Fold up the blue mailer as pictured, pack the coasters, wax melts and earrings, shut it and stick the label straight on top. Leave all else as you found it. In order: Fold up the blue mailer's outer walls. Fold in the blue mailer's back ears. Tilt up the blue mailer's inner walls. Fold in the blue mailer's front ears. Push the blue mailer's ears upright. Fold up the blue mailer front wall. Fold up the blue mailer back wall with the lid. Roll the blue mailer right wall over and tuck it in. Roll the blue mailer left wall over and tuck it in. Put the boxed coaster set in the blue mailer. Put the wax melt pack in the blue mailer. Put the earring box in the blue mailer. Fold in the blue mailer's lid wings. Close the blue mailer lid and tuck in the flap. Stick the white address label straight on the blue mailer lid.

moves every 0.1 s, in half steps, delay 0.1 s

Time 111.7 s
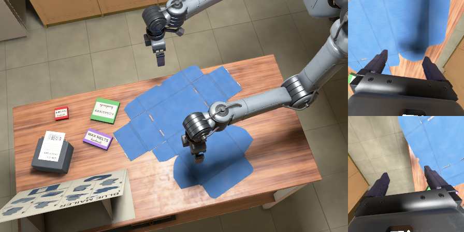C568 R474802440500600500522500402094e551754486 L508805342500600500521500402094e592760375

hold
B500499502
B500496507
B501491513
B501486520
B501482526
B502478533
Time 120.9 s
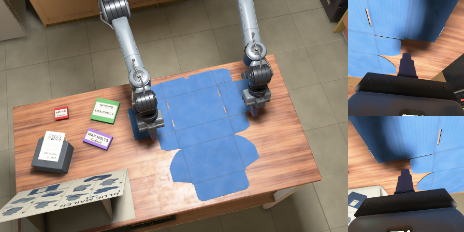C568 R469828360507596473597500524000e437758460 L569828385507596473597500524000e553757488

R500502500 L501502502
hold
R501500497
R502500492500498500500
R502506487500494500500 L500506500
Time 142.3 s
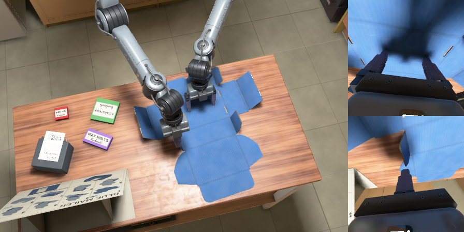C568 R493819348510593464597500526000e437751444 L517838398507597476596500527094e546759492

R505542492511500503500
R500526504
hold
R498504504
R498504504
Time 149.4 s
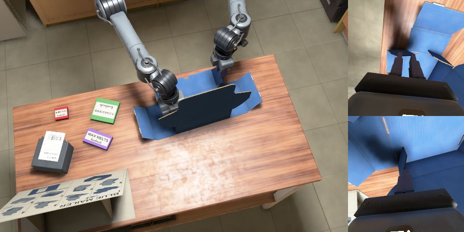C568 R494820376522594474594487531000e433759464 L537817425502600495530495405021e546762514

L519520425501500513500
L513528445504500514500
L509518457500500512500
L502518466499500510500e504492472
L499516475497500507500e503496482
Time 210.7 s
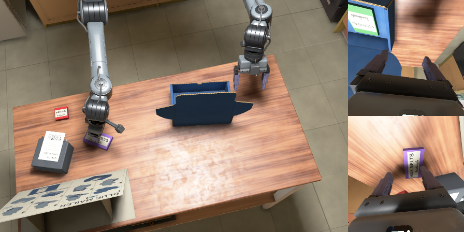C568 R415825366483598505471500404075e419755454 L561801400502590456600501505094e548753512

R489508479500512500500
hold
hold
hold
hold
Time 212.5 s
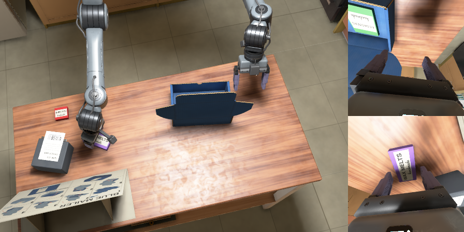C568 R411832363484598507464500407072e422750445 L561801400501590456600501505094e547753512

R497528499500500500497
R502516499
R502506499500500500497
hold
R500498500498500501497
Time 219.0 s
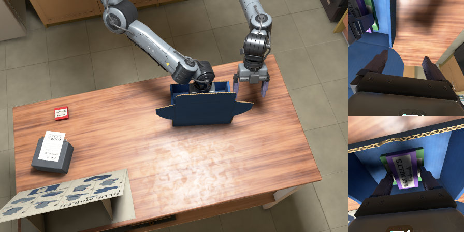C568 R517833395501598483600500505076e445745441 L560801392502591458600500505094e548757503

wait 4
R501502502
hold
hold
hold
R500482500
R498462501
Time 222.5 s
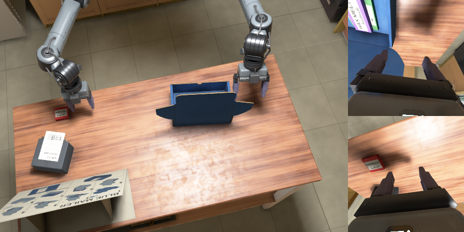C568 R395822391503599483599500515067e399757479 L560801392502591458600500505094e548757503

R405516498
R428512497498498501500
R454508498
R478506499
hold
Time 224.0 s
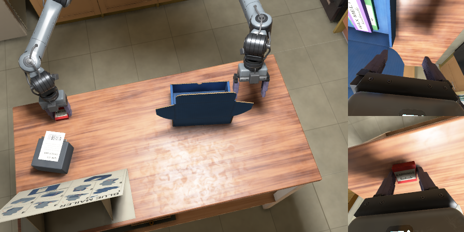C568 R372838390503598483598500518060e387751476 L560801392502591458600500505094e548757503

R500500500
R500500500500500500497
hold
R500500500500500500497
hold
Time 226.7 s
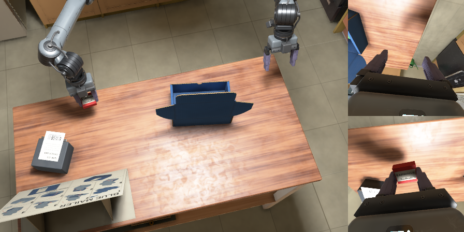C568 R409813395506598484595500533053e410751479 L594801426508591459598500520094e565757533

hold
hold
hold
hold
hold
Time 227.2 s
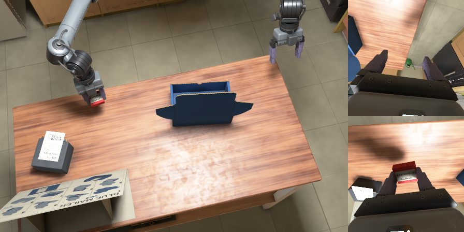C568 R414813395506598484594500535053e413751480 L598801431509591459597500523094e567757538

R503500501
R516500499500502500500e496498500
R535500500e493496500
R563498499500504500500e492496498
R587498500500508500500e506502494
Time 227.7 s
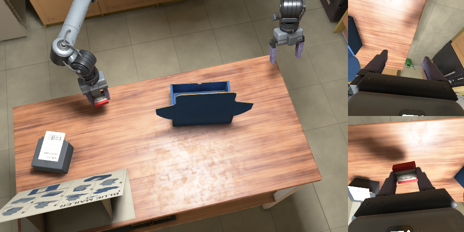C568 R419813395506598484594500534053e413751480 L598801431509591459597500523094e567757538

R602498501500510500500
R610500500500510500500
R612500499500508500500
R610498500500508500500
R610498500502510499500
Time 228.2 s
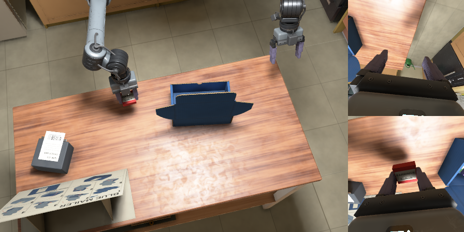C568 R451813395504598483597500524053e425755477 L598801431509591459597500523094e567757538

R610498500502510499500
R609500498499508498500e575514500
R610500500499508498500e578516516
R610500503500510500500e562508509
R610500500500510500500e541500491
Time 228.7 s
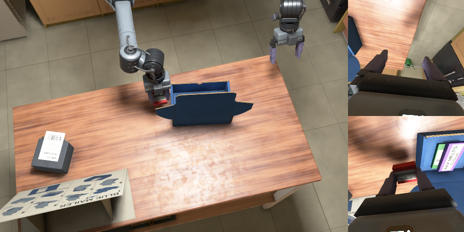C568 R479813395504599483599499516053e442758476 L598801431509591459597500523094e567757538

R608500499500510500500e532494476
R609500501500508500500
R605498499500508500500
R593498499500508500500
R571500501499506498500
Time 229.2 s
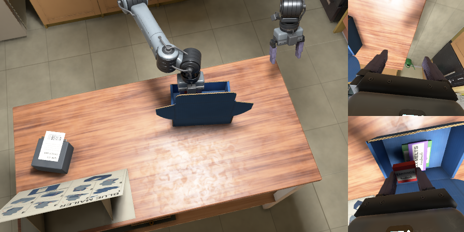C568 R508812395501599483600500508053e453756470 L598801431509591459597500523094e567757538

R545500501499504498500
R522500501
hold
hold
hold
hold
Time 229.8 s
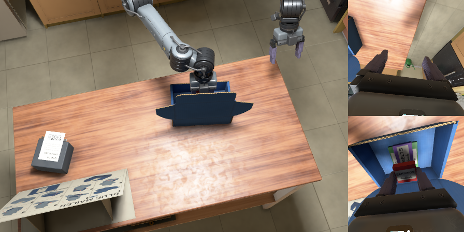C568 R517813395501599483600500505053e457754466 L598801431509591459597500523094e567757538

R502510499
R501526497498500501500
R501544497499500503500
R501554497
R501552497
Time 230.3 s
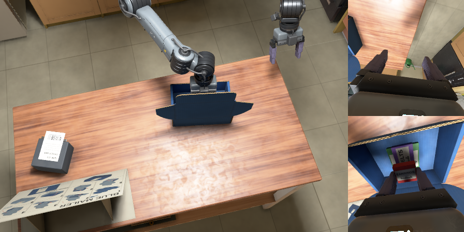C568 R517820395500598483600501505053e455753464 L598801431509591459597500523094e567757538

R497542499
R498526501
R501512502500500500518
hold
R501504502
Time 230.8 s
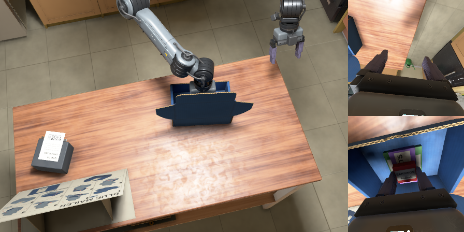C568 R517827395500598483600501505053e454752461 L598801431509591459597500523094e567757538

hold
hold
hold
hold
hold
R500484500 L494496494499508498460
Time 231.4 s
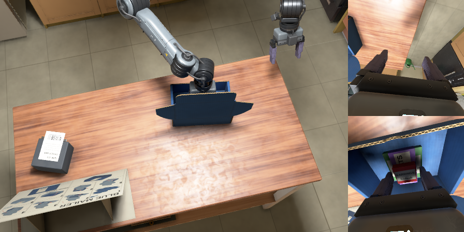C568 R517828395500598483600501505071e454752461 L598801431509591459597500523094e567757538

R500464500 L487490487495518496460
R497442499497496499500e497506511 L479482478490530492460
R490428499496490500497 L473478472488542488500
R475426497489478502500 L466474467487548487500
R463432497484464505500 L463472466487552487462
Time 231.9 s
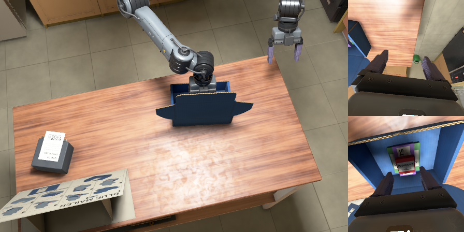C568 R516816395501598481600501509071e454753464 L594798427505587452600495501084e567758536

R452440499482456504500 L462472465485554488500
R450444498479450504497 L464474464485552488500
R446448500478448506500 L463476466487552487500
R448448499478450506497e417488499 L461478468486552485500
R450450498479450504500 L461484468484552486500
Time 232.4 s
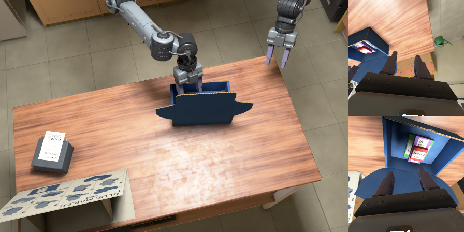C568 R503799394509593465587510548065e439755469 L584790417489581442587479454046e574760528

R448456499479448504497 L461492468485554488500
R451468500479448504500 L461496468487554487500
R451478500477450505497 L461496468487552487500e569494463
R449490501477450505500 L461498470485552488500e575490461
R453496503479448504497 L466500472485552488500e579484456
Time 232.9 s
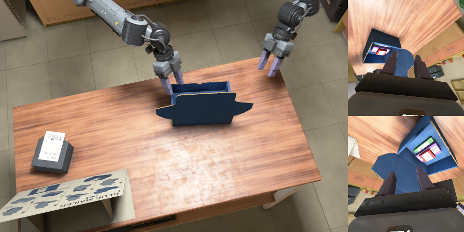C568 R488788394527584453551529581056e405743473 L572788407467575443546460421046e593760517

R450496503479448504500 L464498473485550488500e564484451
R450496503476448503497 L467498473487546487500e556482449
R451500504479452504500 L474500481490536492500e549480458
R457498503480456503497 L485500488494522494500e532486471
R469498503485466502500 L494500494498510497500
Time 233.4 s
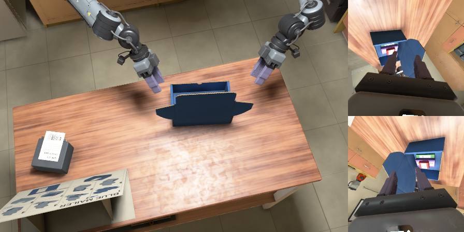C568 R476788395544577454512546588050e389732479 L564788401454573450509448415046e606756506

R478498502489480502500
R492500502496490500500
R498502501
hold
hold
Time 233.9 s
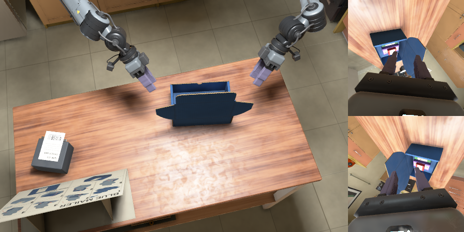C568 R471787396552573456495553584047e384727481 L563788400453574452504447415046e608755504

R499500484503500501500 L499498484503500501500
R500500465506500501500 L500498465506500501500
R501498441510500501500 L498498440510500501500e517480424
R505506429514500501500 L496506429514500501500e531464401
R514516428519500500500 L494516429519500500500e520462396
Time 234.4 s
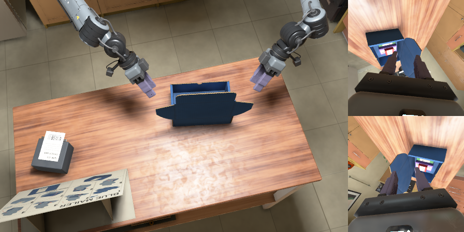C568 R471788389551576460495549587047e388729475 L562788393452575455505451413046e609753495

R520528445524500501500 L487528445522500501500e504464404
R520526467520500502500 L483526466520500502500e495470428
R514520484515500502460 L488518481514500501460e497478453
R506514506515500502460 L492514502514500501460e500484469
R501506516515500502460 L494508518516500499460e506486480
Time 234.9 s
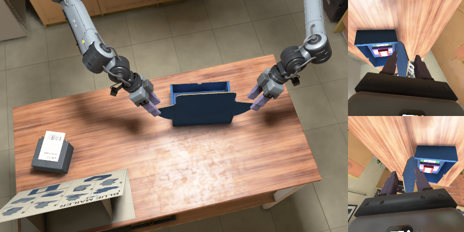C568 R475794376551582475495532595047e403731456 L559794380451582470505468405046e611744471

R501504521510500501500 L498504523e511492495
R499504522504500500460 L499502522e515496509
R498504523502500499469 L500504523501500502468e518498515
R498504520 L498504520e516498514
L498504513e510498508
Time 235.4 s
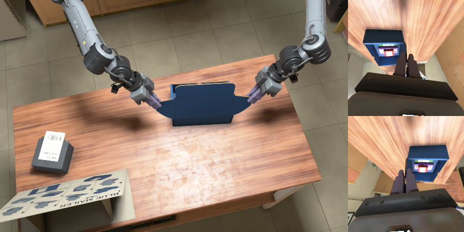C568 R475794381551584480495526596004e402731457 L559794385451584475505474404004e615742472

R500500504
hold
hold
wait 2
R501502509500516496500 L498504508499486503500
R502506518499532491500 L497506518498470508500
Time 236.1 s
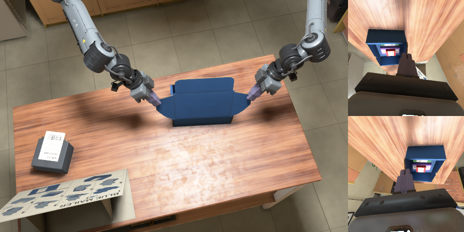C568 R475795382551584480495526596002e401731458 L559795387451584475505474404002e616742473

R504508526498544489500 L493508528497456511500
R508508528499552487500 L492510529499448514500
R511508529499558484500 L487510529498444515500
R513510529499558484500 L482510528498442515500
R517508527499558484500 L478510525499442517500
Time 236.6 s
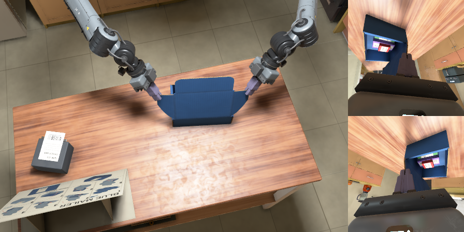C568 R476797389547578458538525589002e396738476 L557797393457577454547475415002e615750495

R522508524499556484500 L477508524499444517500
R524508520499556484500 L475508520499444517500
R526506519499556484500 L473506517499444517500
R527506516499556484500 L471506513499444517500
R530506514498556482500 L471504511499446517500
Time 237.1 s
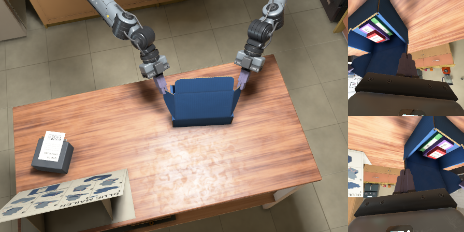C568 R481798395529571436582516555002e402748494 L551799399477571433587485454002e602757517

R530504510498554482500 L472504508499448517500
R529504508499550484500 L471504506499450517500
R524502504499544487500 L474502504499454514500
R519504505498536489500 L480502503497464511500
R509512511487518494500 L491512508487482506500
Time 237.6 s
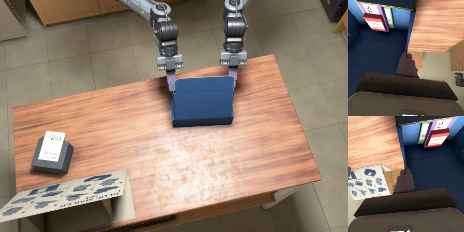C568 R489800398505568427600502509002e422758497 L544800401502568427600499501002e583761518

R500522519473504498500 L499522517474496500500
R496534524462498500500 L500532526463502497500
R498538523457500498500e498500523 L500538526458500497500
R497536518460502499500 L500536519461500498500
R497532514467500499500 L499530514468500498500
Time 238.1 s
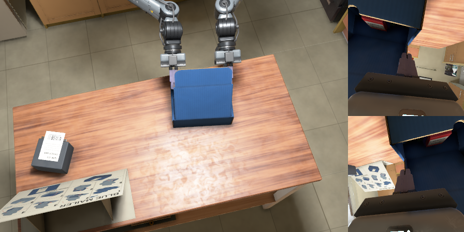C568 R490806403503546411600498502002e425759502 L542806405506546411600502508002e583760525

R498524508476500499500 L501522509477500500500
R499516506485502498500 L499514506486498499520
R499508503493502500500 L499506503493498500500
hold
hold
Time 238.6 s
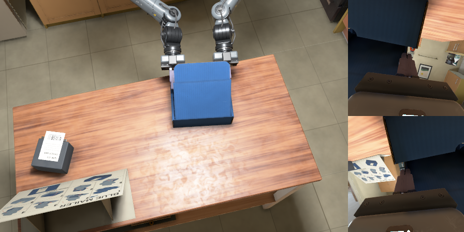C568 R490811405503528404600498503002e429760503 L542812408507527404600502507002e581760526

hold
hold
hold
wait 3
L501500502
L500498512
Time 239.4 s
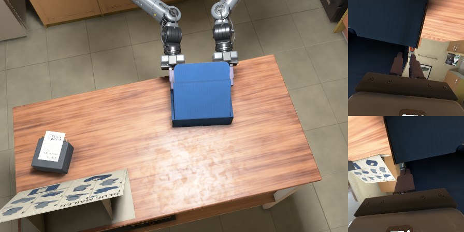C568 R489812405503528404600498503002e429760504 L542812408507528404600502508022e581760526

L499494522
L498490534
L502486541502502499540
L523488537509506492540
L550484523519510481540
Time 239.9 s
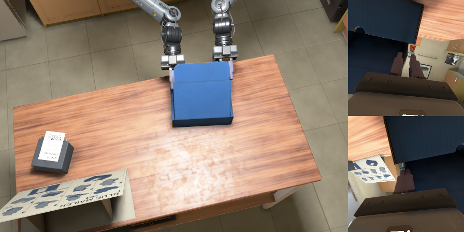C568 R489812405503528404600498503002e429760503 L542809415506528404600502507022e583759531

L569472516526520470540
L568456512530530461540
L538434493523544458500
L500418474514554461500
L484410463509560461500
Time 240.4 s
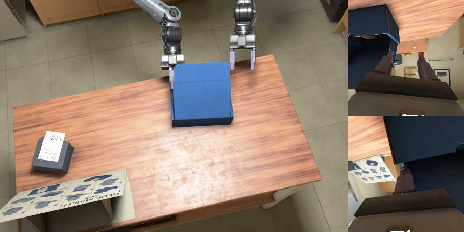C568 R489812405503528404600498503002e429760504 L556797418493549413592470475070e615748530

L480410463507560463500
L479416466507556465500e591442407
L477424470506552468500e582434389
L459442476505548471500e538464394
L428466479506542475500
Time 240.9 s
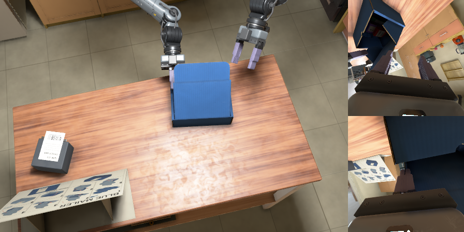C568 R489812405503528404600498503002e429760504 L551776410470560426557449436070e635735510

L395484482506536480500
L377494484505530481500
L368500487506528482500
L365502487506528482500
L383502490505524485500
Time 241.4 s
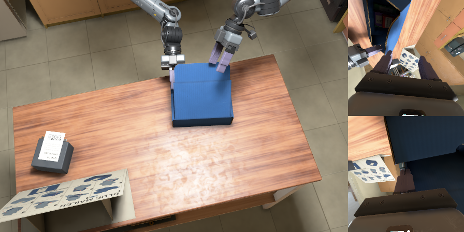C568 R490812405503528404600499503002e429760503 L523771405462570440522443420070e617746483

L411502493503518489500
L449508501502512492500
L481512512
L495520519
L499526522504500502500
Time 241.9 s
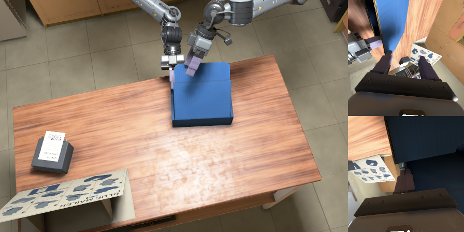C568 R489812405503528404600499503002e429760503 L503772404461575447504444417070e598750471

L499532522506500501500
L500542523504500500500
L500550519504500500500
L499556510506500501500
L502556499506500501500
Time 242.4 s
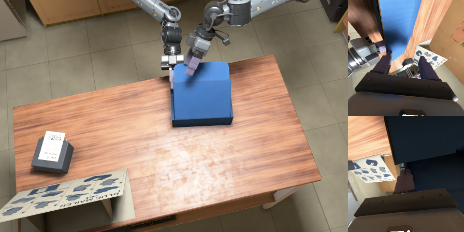C568 R489812405503528404600499503002e429760504 L503782410460577450504447415070e603749474

L503556489504500500500
L503550482504500500500
L504540479504500500500
L501524483
L502510492
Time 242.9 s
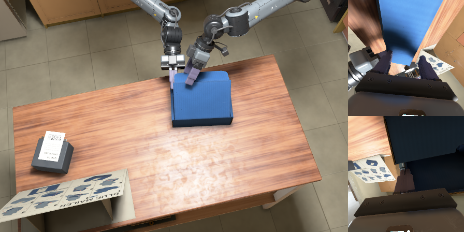C568 R489812405503528404600498502002e429760503 L503795407459579454505451413070e603749474

hold
hold
L501492502502500499500
L503482505504500500500
L502474508
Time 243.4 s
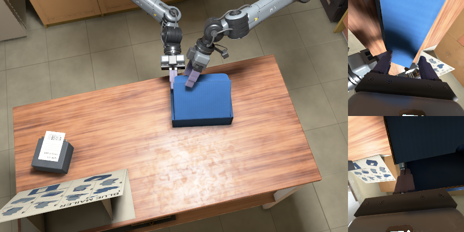C568 R489812405503528404600498503002e429760503 L503795407460580455504452412070e602749473

R500500500497500499520 L502472508503500501500
L500478504504500500500
L501486502
R500500500499500498500 L500492500
R501498502 L500498500501500502500
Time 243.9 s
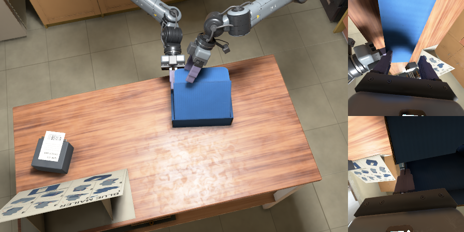C568 R489812405503528404600499503002e429760503 L503789408460581458504456410070e600750474

R501496509
R502494518 L500500500500500500500
R500490531
R496488540500500500486
R481492530506500501500
